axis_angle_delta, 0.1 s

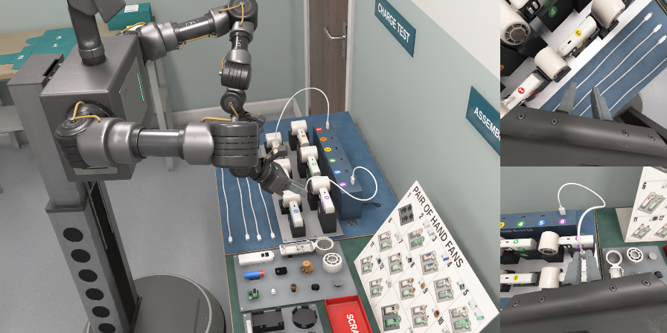R 584 -111 152, 76 13 -64, 27 -96 12, 10. L 443 131 101, 26 -21 -94, -74 -68 -5, 28. Base. Camera 548 -1313 1105, -7 81 -58, 100 3 -8

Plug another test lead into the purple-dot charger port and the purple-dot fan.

right position: 1.4 1.7 0.3; rotation: 0.58 -0.64 -0.51 5.3; gripper: 0.0
left position: -3.1 4.4 -0.9; rotation: 0.49 0.57 -0.65 10.5
base: 0.0 0.0 0.0
